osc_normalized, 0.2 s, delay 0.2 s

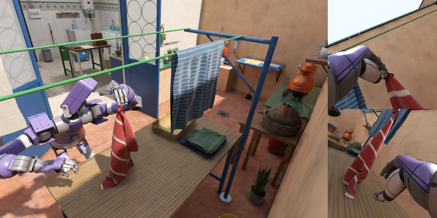R 520 -182 202, 32 48 -82, 45 68 57, 50, tips 15 14 125, 21 80 125, 4 79 125, -12 80 122. L 582 106 521, 83 -29 -49, -46 16 -87, 0, tips 19 -47 122, 23 -57 126, 6 -50 124, -12 -48 121. Base. Camera 1333 -347 995, -60 62 -50, 70 71 4

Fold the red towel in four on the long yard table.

[0.000, 0.000, 0.000, 0.000, 0.000, 0.000, -0.05, 0.000, 0.000, 0.000, 0.000, 0.000, 0.000, 0.000, 0.000, 0.000, 0.000, 0.000, 0.000, 0.150, -0.012, -0.069, 0.009, 0.018, 0.013, 1.00, 0.000, 0.000, 0.000, 0.000, 0.000, 0.000, 0.000, 0.000, 0.000, 0.000, 0.000, 0.000, 0.000, 0.000, 0.000]
